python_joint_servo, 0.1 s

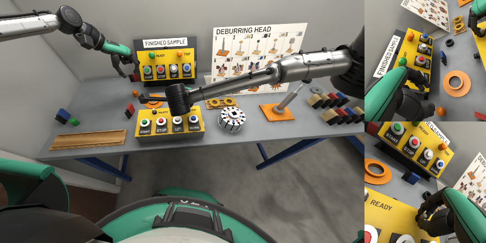R joints 105 11 -111 110 46 -82 108, 455 60 79, 15 -6 -99, 99 0 15, 6, tips 15 36 125, 25 57 126, 6 57 126, -10 43 56, -22 42 51. L joints 120 65 -121 86 123 -52 -39, 557 313 153, -1 0 -100, -67 74 1, 34, tips 15 -23 124, 24 -72 125, 6 -72 125, -10 -40 66, -21 -39 59. Torso joints 262. Base. Head 9 49. Camera 121 11 465, 56 10 -82, 15 -99 -2
right.servo_j([1.830, 0.196, -1.945, 1.922, 0.810, -1.438, 1.884])
right.gripper.move(0.006)
right.move_thumb(0.015, 0.036, 0.125)
right.move_index(0.025, 0.057, 0.126)
right.move_middle(0.006, 0.057, 0.126)
right.move_ring(-0.010, 0.043, 0.056)
right.move_little(-0.022, 0.042, 0.051)
left.servo_j([2.094, 1.127, -2.104, 1.502, 2.151, -0.907, -0.684])
left.gripper.move(0.034)
left.move_thumb(0.015, -0.023, 0.124)
left.move_index(0.024, -0.072, 0.125)
left.move_middle(0.006, -0.072, 0.125)
left.move_ring(-0.010, -0.040, 0.066)
left.move_little(-0.021, -0.039, 0.059)
torso.move(0.262)
base.move(0.000, 0.000, 0.000)
head.move(0.149, 0.859)

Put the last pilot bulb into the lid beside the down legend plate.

right.servo_j([1.839, 0.201, -1.935, 1.927, 0.822, -1.442, 1.876])
right.gripper.move(0.013)
right.move_thumb(0.015, 0.030, 0.125)
right.move_index(0.025, 0.063, 0.126)
right.move_middle(0.006, 0.063, 0.126)
right.move_ring(-0.010, 0.043, 0.058)
right.move_little(-0.021, 0.041, 0.051)
left.servo_j([2.101, 1.166, -2.150, 1.579, 1.829, -0.757, -0.166])
left.gripper.move(0.040)
left.move_thumb(0.015, -0.019, 0.124)
left.move_index(0.023, -0.074, 0.125)
left.move_middle(0.006, -0.074, 0.125)
head.move(0.148, 0.857)
